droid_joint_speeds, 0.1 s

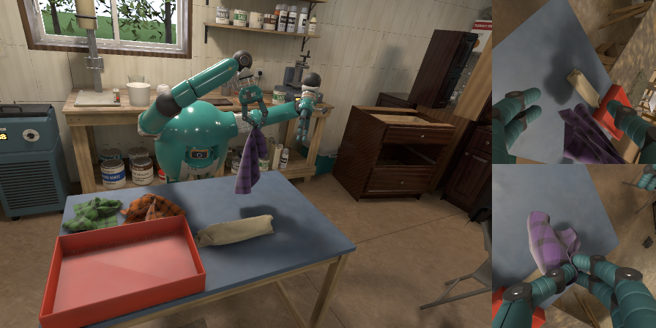R joints 151 30 -55 71 99 -104 24, 469 118 353, 28 26 -92, 49 79 37, 0, tips 0 -6 143, 12 7 144, -12 6 146. L joints 138 102 -64 102 -63 86 -4, 506 299 319, 47 -37 -80, 56 -58 59, 78, tips 0 48 146, 12 -47 147, -12 -47 147. Torso joints 321. Base. Camera 1330 -352 689, -79 40 -46, 40 91 11

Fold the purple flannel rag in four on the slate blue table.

[-0.08, 0.13, 0.07, 0.05, 0.05, 0.02, 0.20, 1.00, 0.000, 0.000, 0.000, 0.000, 0.000, 0.000, 0.000, 0.000, 0.000, -0.11, 0.20, -0.02, 0.12, 0.23, -0.23, 0.36, 0.36, 0.000, 0.000, 0.000, 0.000, 0.000, 0.000, 0.000, 0.000, 0.000, 0.000, 0.000, 0.000, 0.00]
